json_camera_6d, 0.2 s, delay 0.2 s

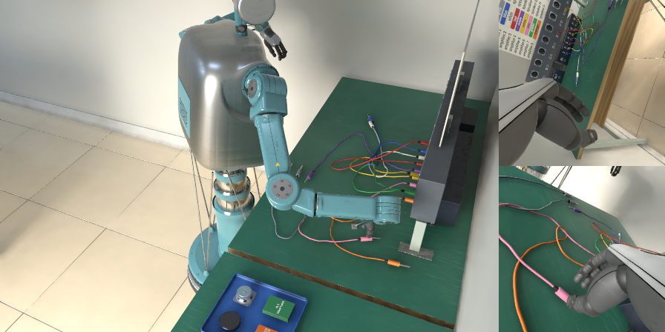R 365 196 1446, 10 75 65, -5 -65 76, 24, tips 15 27 124, 21 66 125, 4 67 126. L 126 -493 2091, 29 59 76, -67 -44 60, 24, tips 15 -27 124, 21 -66 125, 4 -66 125. Base. Camera 1114, -4 -78 -62
{"right": {"position": [0.365, 0.196, 1.446], "rotation": [-0.994, 0.105, 0.030, -0.046, -0.651, 0.758], "gripper": 0.024, "thumb": [0.015, 0.027, 0.124], "index": [0.021, 0.066, 0.125], "middle": [0.004, 0.067, 0.126]}, "left": {"position": [0.126, -0.493, 2.091], "rotation": [-0.681, 0.682, -0.266, -0.671, -0.436, 0.599], "gripper": 0.024, "thumb": [0.015, -0.027, 0.124], "index": [0.021, -0.066, 0.125], "middle": [0.004, -0.066, 0.125]}, "base": [0.000, 0.000, 0.000]}

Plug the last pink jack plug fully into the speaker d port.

{"right": {"position": [0.363, 0.219, 1.464], "rotation": [-0.993, 0.116, 0.019, -0.061, -0.649, 0.758], "gripper": 0.024, "thumb": [0.015, 0.027, 0.124], "index": [0.021, 0.067, 0.125], "middle": [0.004, 0.067, 0.126]}, "left": {"position": [0.126, -0.493, 2.091], "rotation": [-0.681, 0.682, -0.266, -0.671, -0.436, 0.599], "gripper": 0.024, "thumb": [0.015, -0.027, 0.124], "index": [0.021, -0.066, 0.125], "middle": [0.004, -0.066, 0.125]}, "base": [0.000, 0.000, 0.000]}
